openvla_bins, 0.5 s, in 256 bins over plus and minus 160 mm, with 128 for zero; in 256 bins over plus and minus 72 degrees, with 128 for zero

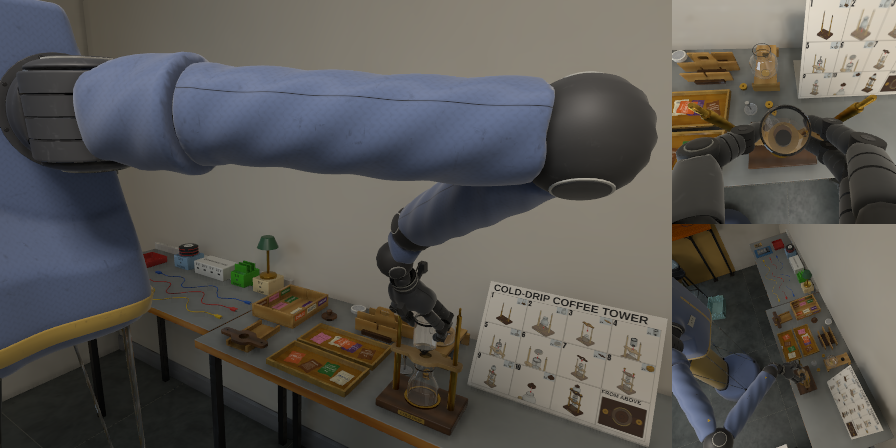R 217 246 1065, 37 66 65, 77 18 -61, 49, tips 0 -36 176, 15 35 178, -15 36 178. Base. Camera 735, 2 -97 -25

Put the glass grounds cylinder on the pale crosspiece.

132 131 137 128 128 128 58 128 128 128 128 128 128 128 128 128 128 128 128
